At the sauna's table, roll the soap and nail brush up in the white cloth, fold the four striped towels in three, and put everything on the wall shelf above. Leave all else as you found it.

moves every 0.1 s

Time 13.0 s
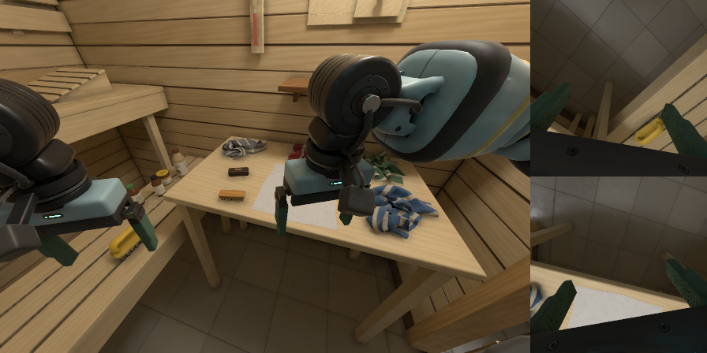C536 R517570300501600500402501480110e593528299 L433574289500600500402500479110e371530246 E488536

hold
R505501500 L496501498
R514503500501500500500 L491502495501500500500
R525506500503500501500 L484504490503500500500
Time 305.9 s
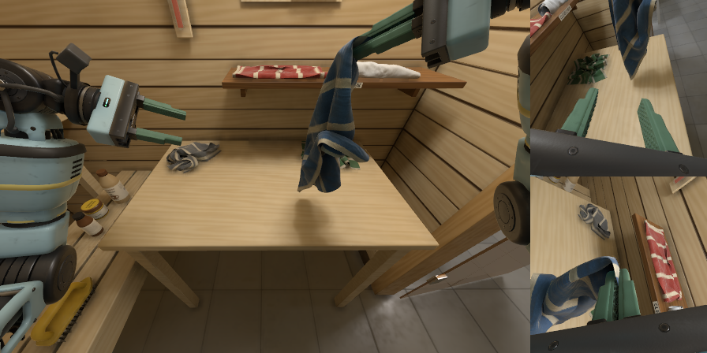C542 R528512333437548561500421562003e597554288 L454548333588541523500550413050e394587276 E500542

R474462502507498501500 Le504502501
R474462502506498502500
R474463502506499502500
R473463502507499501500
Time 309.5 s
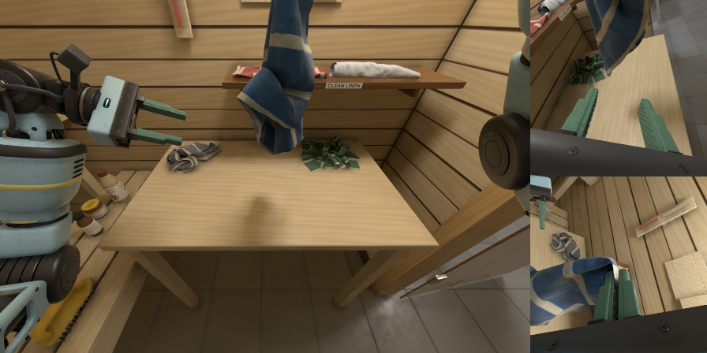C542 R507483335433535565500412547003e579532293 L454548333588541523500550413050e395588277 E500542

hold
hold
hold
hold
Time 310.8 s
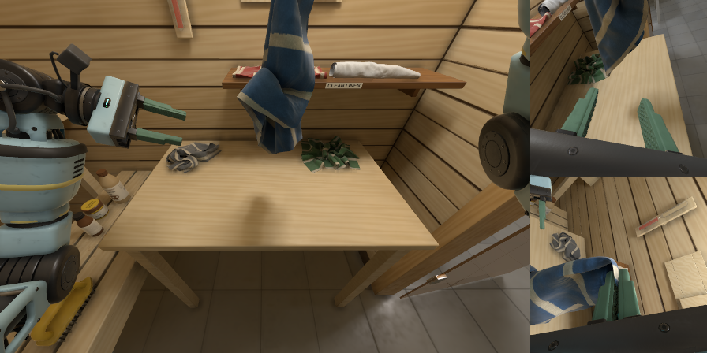C542 R507483335433535565500412547003e579532293 L454548333588541523500550413050e395588277 E500542

L502498498498500497500
L504496497495499494500
L505494496493498492500
L506492495491497490500
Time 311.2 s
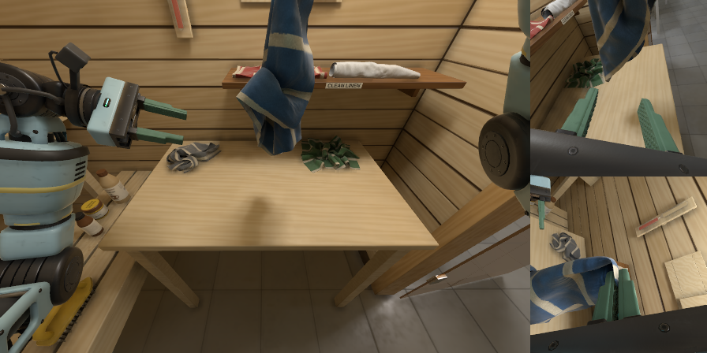C542 R507483335433535565500412547003e579532293 L455546332591536522505544410050e397589276 E500542

L507491494490497489500
L507491493490497489500
L507491494490497489500
L507492494490498488500
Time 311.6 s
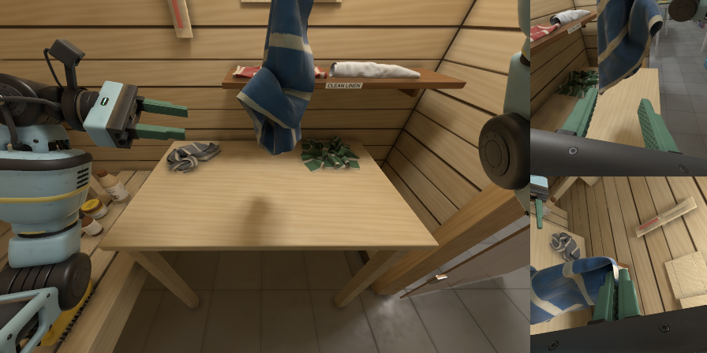C542 R507483335433535565500412547003e579532293 L458542329594524522515529405050e399593275 E500542

L507492494490498488500
L506491494490497489500
L506491494490497489500
L506491495491497489500
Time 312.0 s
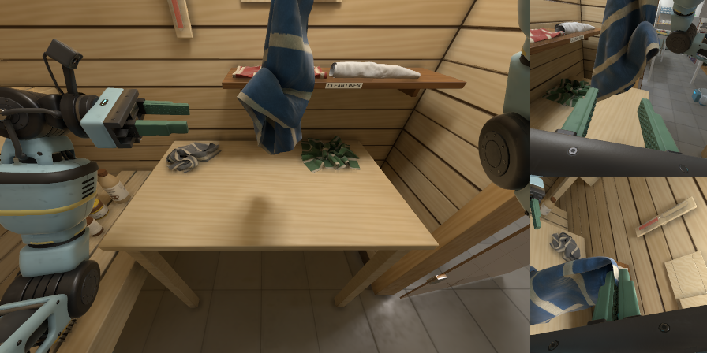C542 R507483335433535565500412547003e579532293 L461539327596511524523511403050e402598273 E500542

L505493496493498491500
L504495497495499494500
L502498499497499496500
hold
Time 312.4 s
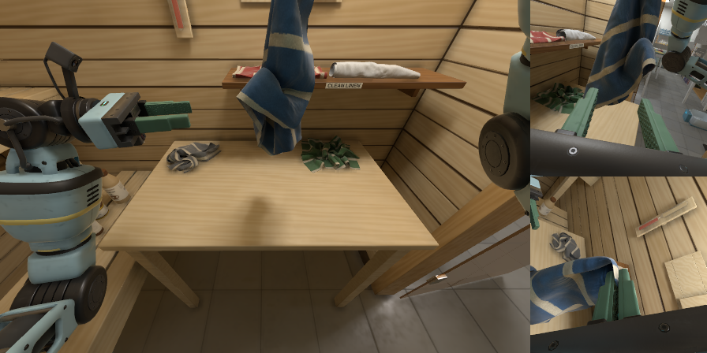C542 R507483335433535565500412547003e579532293 L463536326597503526526500403050e404600272 E500542

hold
hold
R500497500501500500500 L500504503500501499500
R500493499 L501510506500503497500e510508498
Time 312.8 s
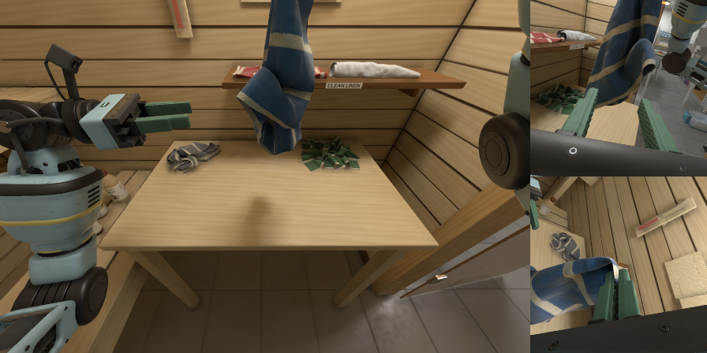C542 R507483335433535565500412547003e579531293 L463536326597503526526500403050e405601272 E500542

R500488499501500500500 L502516510501504494500
R500485498502500500500 L502519514502505492500
R499485498 L503520515502505492500
R499486498502500500500 L504520515502505492500
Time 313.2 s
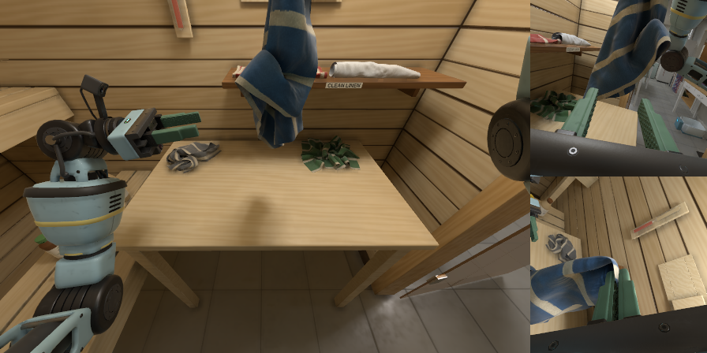C542 R506477335433534566500411545003e578527292 L464544331598492518518500402050e411606270 E500542

R500487498 L505519514501505492500
R501488498502500501500 L506519514501505493500
R500488499 L508518514501505494500
R500489499502500500500e495493499 L509518514501504494500
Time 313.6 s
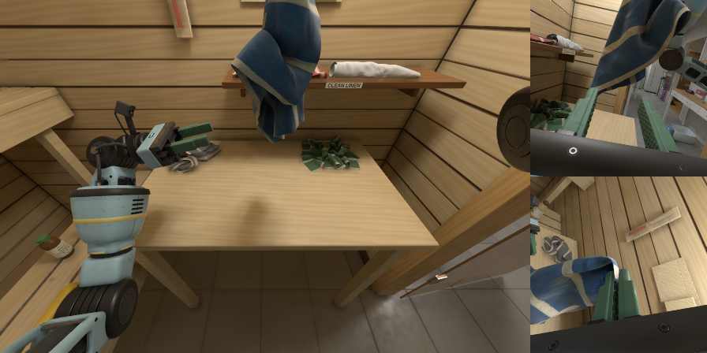C542 R507472334433532567500410543003e577523291 L466552336598482511512500401050e418608270 E500542

R500490498e495494499 L511517514500504494500
R500491498 L513517514500505494500
R500491498502500500500 L515516514500505494500
R500492499 L516516513500504494500
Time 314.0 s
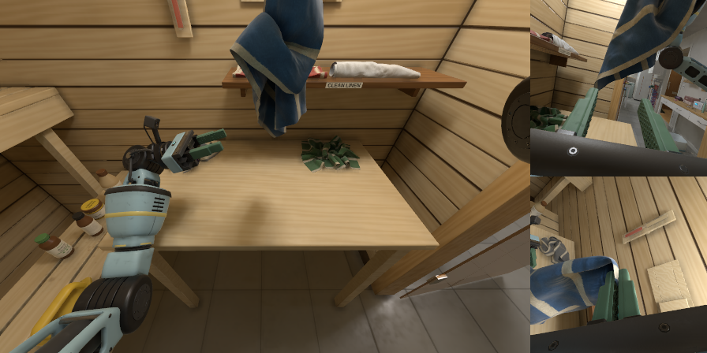C542 R506467333433531567500409541003e575520290 L472560343596471503504500400050e425607272 E500542

R500494499 L514512510500504496500
R500496499 L511508507500503497500
L506504504
R500499500
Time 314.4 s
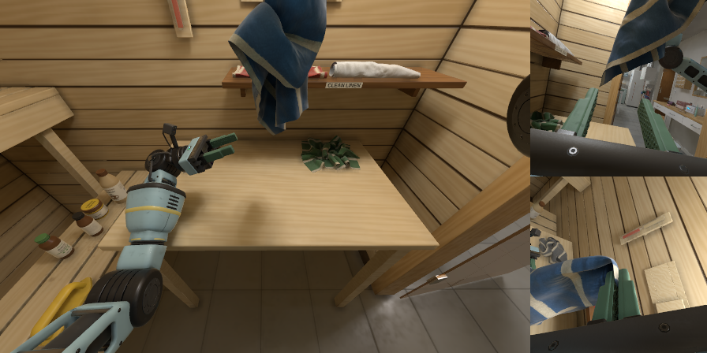C542 R506465333433530568500409541003e575519290 L477564346594466499499500400050e429606274 E500542

hold
hold
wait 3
R500498498 L502498499500500498500
R499496497 L506496499500500496503
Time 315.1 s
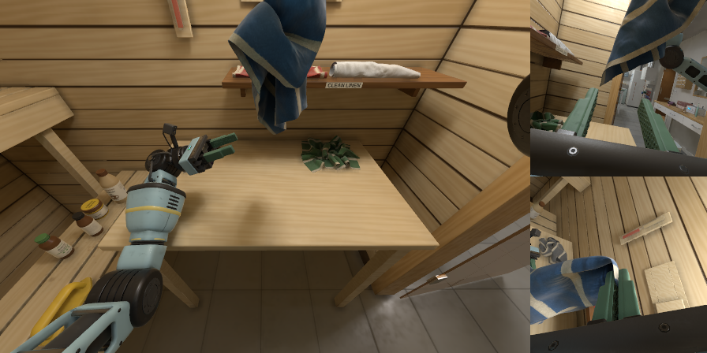C542 R506465333433530568500409541003e575518290 L477564346594465499499500400050e429606274 E500542

R498493495 L510493499500500494500
R498491493 L513491499500500492500
R498491492 L514491498500499492500
R498491493 L514491498500499492500
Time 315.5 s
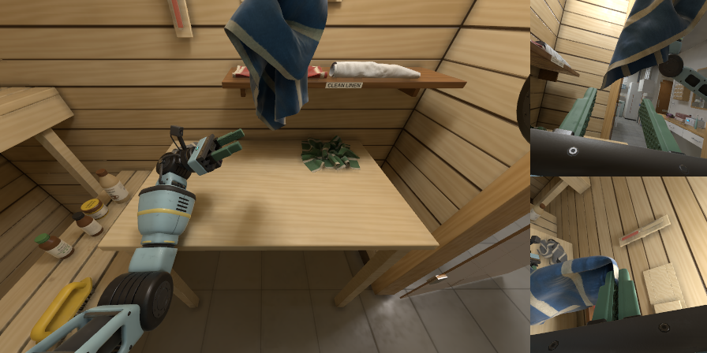C542 R506461330433530568500409541003e574515289 L482560346590456500500500400053e435607273 E500542

R498490493 L513491498500500491500
R497491493 L513492498500500491504e521500497
R497491493 L513492498500500492500e521500497
R498491493501500500500 L513491498500500492500
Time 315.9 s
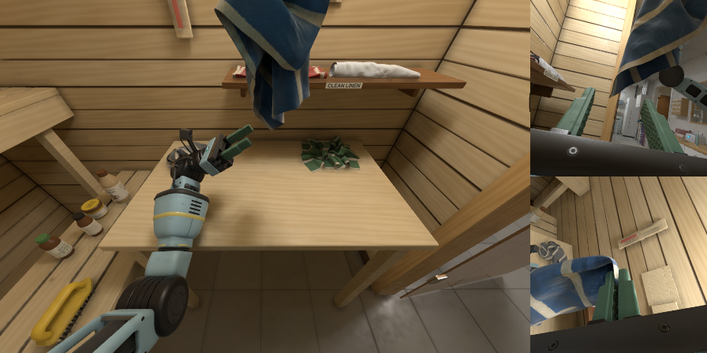C542 R505458327433530568500409541003e573511287 L488557345583445500500500400057e443608271 E500542

R498493495 L510493499500500493500
R499494496 L508495499500500495500
L504497500
hold
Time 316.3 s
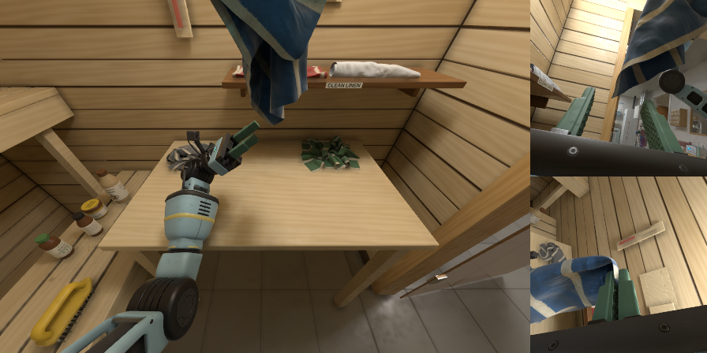C542 R504455325433530568500408540003e572509286 L491554345579439500500500400057e448607270 E500542

hold
hold
hold
hold
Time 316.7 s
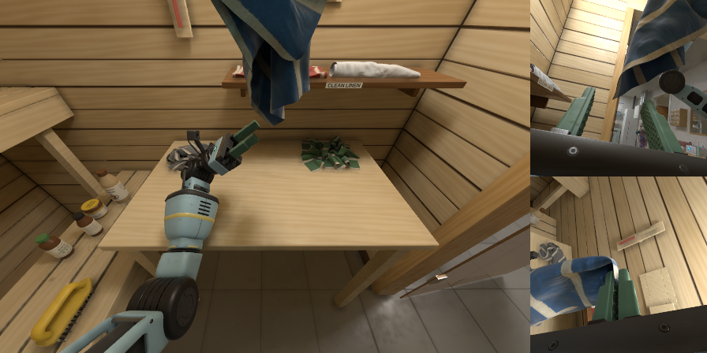C542 R504455325433530568500408540003e572509286 L491554345579439500500500400057e448607271 E500542

hold
L506495499
L513490499500500499497e503498501
L516488499
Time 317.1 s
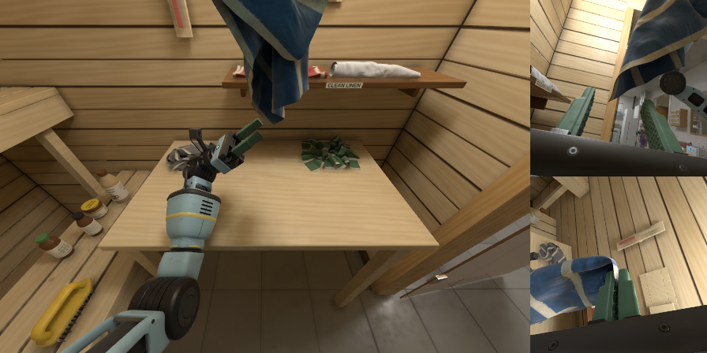C542 R504455325433530568500408540003e572509286 L494552344579438500500500400056e449607271 E500542

L515489500500500500497e502496503
L515488500e502496503
L514489500e500497503
L509494500e499498502
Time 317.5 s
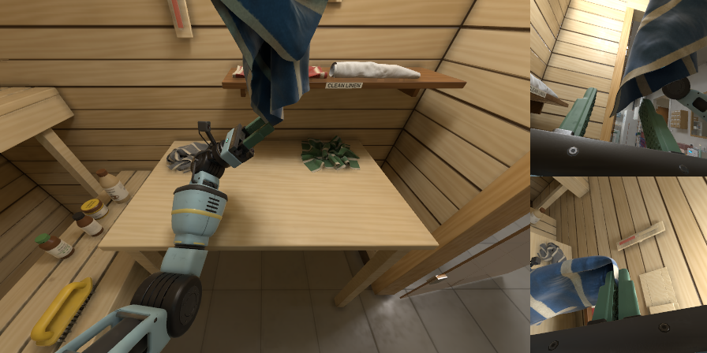C542 R504455325433530568500408540003e572510286 L500547344579438500500500400053e450605272 E500542

hold
L500500500
hold
L500500500500500500460
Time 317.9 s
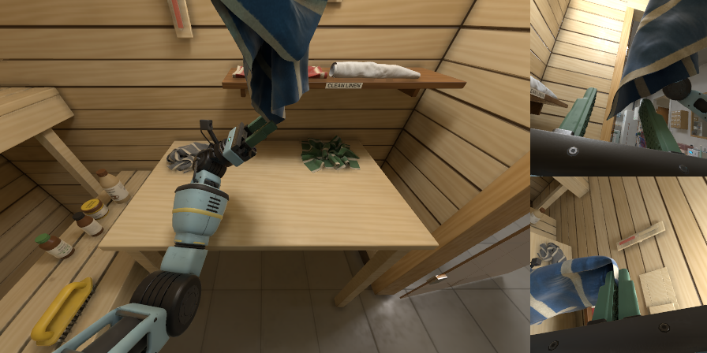C542 R504455325433530568500408540003e572510286 L501547344579438500500500400053e449605272 E500542

L500500500500500500460
L500500500500500500460
L500500500500500500464
hold
